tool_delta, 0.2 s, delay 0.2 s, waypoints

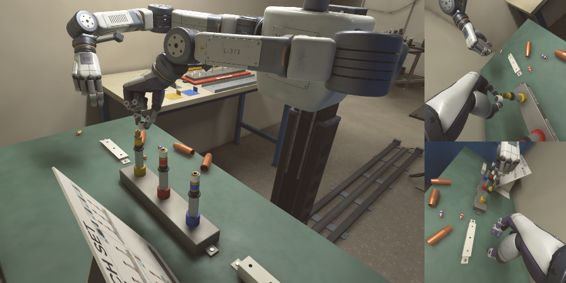R -329 331 826, 0 100 0, 36 0 -93, 30, tips 15 24 124, 24 69 125, 6 69 125, -10 40 66, -21 39 59. L -148 303 635, -16 97 -20, 79 0 -62, 5, tips 16 -33 124, 15 -62 125, 7 -45 63, -10 -42 56, -22 -42 51. Base. Camera 502, 3 48 88, 100 -7 0

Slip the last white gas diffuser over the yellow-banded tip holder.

R500501500500500500501t499500500i500500500m500500500r500500500l501500499 L499485504501499500495t501489497i502510497m500500500r500500500l501501501 B500499500
